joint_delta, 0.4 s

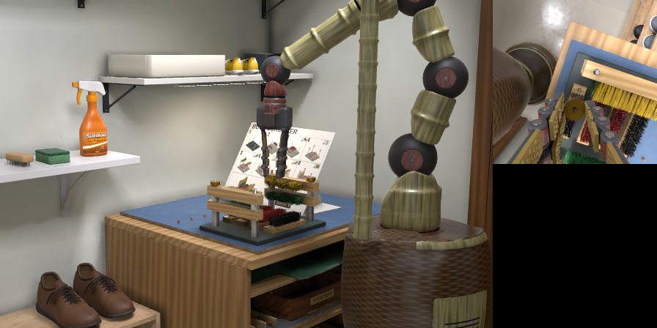R joints -52 -19 30 113 3 55 -84, 256 306 213, -3 3 -100, 72 70 0, 27. Torso joints 196. Base. Camera -1406 1107 541, 91 -39 -17, -40 -92 1

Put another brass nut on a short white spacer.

R443537503466515493446490 B500500500
